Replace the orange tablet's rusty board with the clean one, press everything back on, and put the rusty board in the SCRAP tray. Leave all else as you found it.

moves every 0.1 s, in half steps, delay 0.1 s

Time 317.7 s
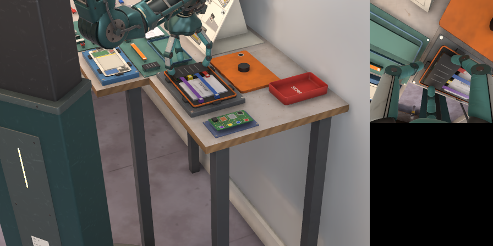C534 R493700617500600500540500408077t500473652i548528653m451528653e451644558

hold
R498506502t500488493i501501499m499500499
R498508502t500488494
Rm499500500
R498504502t500499494
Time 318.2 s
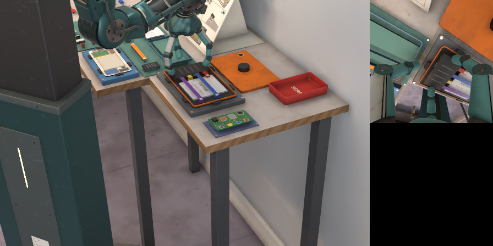C534 R493700617500600500540500408085t500463647i549528652m450529652e451644558

Rt500505496i494497500m506496500
Rt500512497i478488498m522487498
R500502500502500500500t500521494i462478490m539478490
Rt500525489i451472481m550471481
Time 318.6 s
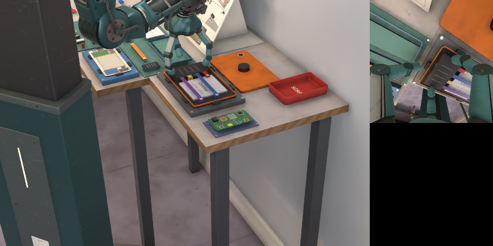C534 R493700617500600500540500408079t500470643i548528652m450529652e451644558

Ri451472480
Rt500507496m550471480
R498500500t500499502
Rt500497504
